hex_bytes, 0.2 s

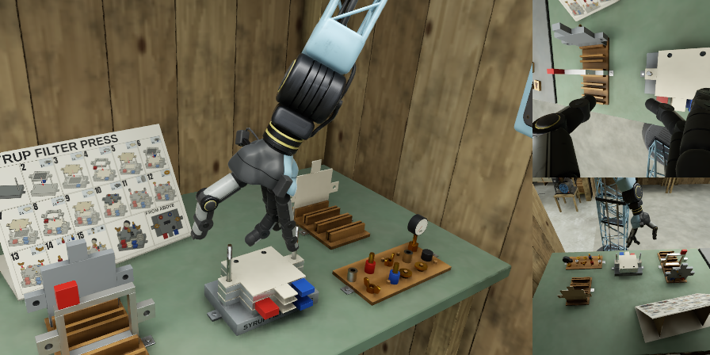R -41 403 676, -42 91 -1, 79 37 49, 84, tips 0 -55 176, 30 121 160, 0 52 178, -30 122 159. Base. Camera 1481, 2 40 91, 100 -6 0

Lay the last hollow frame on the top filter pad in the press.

81872687A8097428334E48007A9801800800800800861801800800800800800800
